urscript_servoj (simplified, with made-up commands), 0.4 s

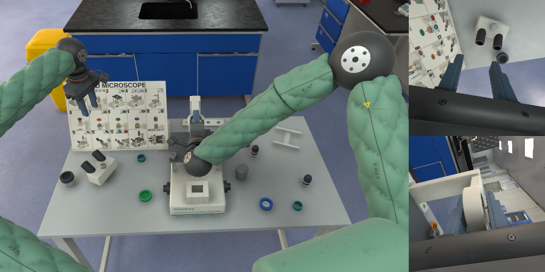R joints 137 -7 -131 116 -143 86 52, 740 181 280, 100 -1 1, -1 0 100, 28. L joints -40 119 48 92 111 -93 -91, 757 546 318, 0 0 -100, -91 40 0, 41. Torso joints 579. Camera -23 206 950, 71 -5 -71, -6 -100 2
right: servoj([2.3828, -0.1243, -2.2896, 2.0193, -2.4962, 1.5095, 0.9052])
right: rq_move(190)
left: servoj([-0.6986, 2.0787, 0.8401, 1.6025, 1.9448, -1.6251, -1.5864])
left: rq_move(161)
set_torso([0.579])

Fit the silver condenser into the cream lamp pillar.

right: servoj([2.4116, -0.1363, -2.2381, 2.1116, -2.4390, 1.5919, 0.9352])
left: servoj([-0.6788, 1.9098, 0.7636, 1.6804, 1.8297, -1.5932, -1.5765])
left: rq_move(106)
